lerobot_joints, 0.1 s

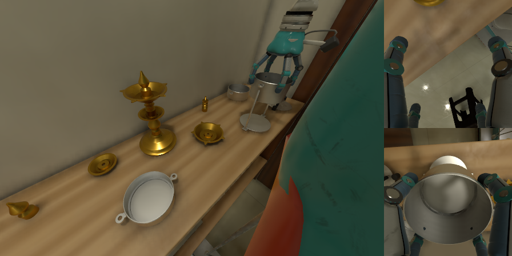R joints 37 123 -75 129 95 -46 -17, 216 -527 171, 0 -1 -100, 82 57 0, 104, tips 0 -59 125, 58 0 124, 0 58 124, -58 0 124. L joints 20 98 -38 142 -99 71 -35, 251 382 168, -1 0 -100, 0 -100 0, 126, tips 0 73 123, 73 0 123, 0 -73 123, -73 0 123. Torso joints 502. Base. Head -48 41. Camera 132 -63 324, 50 -56 -66, -74 -67 0
{"right_j1.pos": 36.8, "right_j2.pos": 122.9, "right_j3.pos": -75.1, "right_j4.pos": 129.3, "right_j5.pos": 95.0, "right_j6.pos": -46.1, "right_j7.pos": -17.4, "right_grip.pos": 82, "right_thumb_x.pos": 0.0, "right_thumb_y.pos": -59.4, "right_thumb_z.pos": 124.7, "right_index_x.pos": 58.3, "right_index_y.pos": 0.0, "right_index_z.pos": 123.6, "right_middle_x.pos": 0.0, "right_middle_y.pos": 57.6, "right_middle_z.pos": 123.8, "right_ring_x.pos": -57.6, "right_ring_y.pos": 0.0, "right_ring_z.pos": 123.9, "left_j1.pos": 20.3, "left_j2.pos": 98.2, "left_j3.pos": -38.3, "left_j4.pos": 142.0, "left_j5.pos": -99.5, "left_j6.pos": 71.4, "left_j7.pos": -34.8, "left_grip.pos": 100, "left_thumb_x.pos": 0.0, "left_thumb_y.pos": 72.7, "left_thumb_z.pos": 123.1, "left_index_x.pos": 72.8, "left_index_y.pos": 0.0, "left_index_z.pos": 123.1, "left_middle_x.pos": 0.0, "left_middle_y.pos": -72.8, "left_middle_z.pos": 123.1, "left_ring_x.pos": -72.8, "left_ring_y.pos": 0.0, "left_ring_z.pos": 123.1, "t1.pos": 501.7, "forward.pos": 0.0, "left.pos": 0.0, "turn_left.pos": 0.0, "pan.pos": -48.0, "tilt.pos": 41.0}

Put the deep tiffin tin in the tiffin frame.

{"right_j1.pos": 36.5, "right_j2.pos": 122.2, "right_j3.pos": -75.2, "right_j4.pos": 129.2, "right_j5.pos": 94.1, "right_j6.pos": -45.8, "right_j7.pos": -16.7, "right_grip.pos": 70, "right_thumb_x.pos": 0.0, "right_thumb_y.pos": -51.7, "right_thumb_z.pos": 125.6, "right_index_x.pos": 38.3, "right_index_y.pos": -5.0, "right_index_z.pos": 124.5, "right_middle_x.pos": 1.0, "right_middle_y.pos": 41.9, "right_middle_z.pos": 124.7, "right_ring_x.pos": -39.6, "right_ring_y.pos": -5.0, "right_ring_z.pos": 124.0, "left_j1.pos": 20.3, "left_j2.pos": 98.1, "left_j3.pos": -38.3, "left_j4.pos": 142.0, "left_j5.pos": -99.5, "left_j6.pos": 71.5, "left_j7.pos": -34.8, "left_grip.pos": 100, "left_thumb_x.pos": 0.0, "left_thumb_y.pos": 72.7, "left_thumb_z.pos": 123.1, "left_index_x.pos": 72.8, "left_index_y.pos": 0.0, "left_index_z.pos": 123.1, "left_middle_x.pos": 0.0, "left_middle_y.pos": -72.8, "left_middle_z.pos": 123.1, "left_ring_x.pos": -72.8, "left_ring_y.pos": 0.0, "left_ring_z.pos": 123.1, "t1.pos": 501.7, "forward.pos": 0.0, "left.pos": 0.0, "turn_left.pos": 0.0, "pan.pos": -48.0, "tilt.pos": 41.0}
